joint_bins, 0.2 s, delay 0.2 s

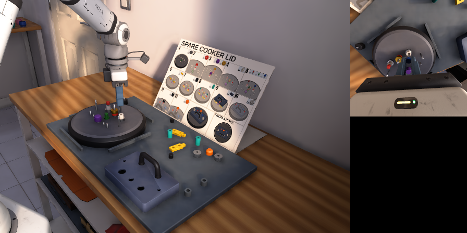R joints -3 29 100 0 50 51, 598 33 123, 0 0 -100, -74 -67 0, 13. Torso joints 502. Base. Camera -113 -517 557, 79 38 -48, 45 -89 3

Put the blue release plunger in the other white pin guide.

128 130 129 128 125 128 0 128 128 128 128
